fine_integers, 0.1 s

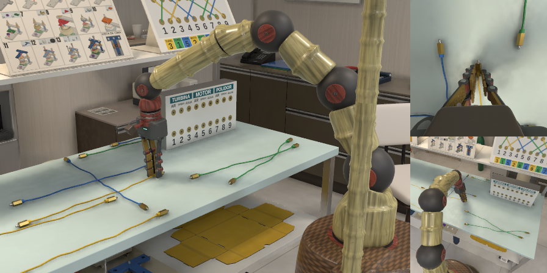R 659 158 841, 2 -9 -100, -100 6 -2, 13. Base. Camera -499 1280 1467, 62 -73 -30, -76 -65 0
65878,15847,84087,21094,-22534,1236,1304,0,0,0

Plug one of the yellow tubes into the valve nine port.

65701,15882,84102,21051,-22375,1137,5,-1,-26,-1
